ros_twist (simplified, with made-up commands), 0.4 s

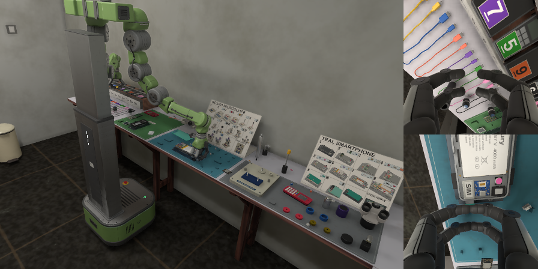R 175 -616 17, 1 2 -100, 100 -5 0, 0, tips 19 -7 129, 18 5 129, -18 6 131, -18 -6 131. L 364 488 144, 0 0 -100, 81 -58 0, 19, tips 19 17 131, 18 -17 131, -18 -17 131, -18 17 131. Base. Camera -815 -1389 807, 71 55 -45, 64 -77 7

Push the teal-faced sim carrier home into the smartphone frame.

right_twist: {linear: {x: 0.000, y: 0.024, z: -0.001}, angular: {x: 0.00, y: 0.00, z: 0.00}}
right_gripper: {position: 0.000}
right_thumb: {thumb_x: 0.000, thumb_y: 0.000, thumb_z: 0.000}
right_index: {index_x: 0.000, index_y: 0.000, index_z: 0.000}
right_middle: {middle_x: 0.000, middle_y: 0.000, middle_z: 0.000}
right_ring: {ring_x: 0.000, ring_y: 0.000, ring_z: 0.000}
left_twist: {linear: {x: 0.000, y: 0.000, z: 0.000}, angular: {x: 0.00, y: 0.00, z: 0.00}}
left_gripper: {position: 0.018}
left_thumb: {thumb_x: 0.000, thumb_y: 0.000, thumb_z: 0.000}
left_index: {index_x: 0.000, index_y: 0.000, index_z: 0.000}
left_middle: {middle_x: 0.000, middle_y: 0.000, middle_z: 0.000}
left_ring: {ring_x: 0.000, ring_y: 0.000, ring_z: 0.000}
cmd_vel: {linear: {x: 0.000, y: 0.000}, angular: {z: 0.000}}
